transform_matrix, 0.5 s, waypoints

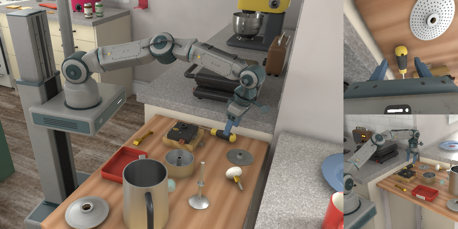R 715 -64 897, -20 9 -98, -36 -93 -1, 66. Base. Camera 737 -1060 1493, -22 84 -49, 96 26 3
matrix: 0.914 -0.357 -0.195 0.715 -0.346 -0.934 0.087 -0.064 -0.214 -0.012 -0.977 0.897; gripper: 0.066
base: 0.000 0.000 0.000

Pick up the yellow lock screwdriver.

matrix: 0.928 -0.365 -0.073 0.714 -0.364 -0.931 0.031 -0.065 -0.079 -0.002 -0.997 0.871; gripper: 0.047
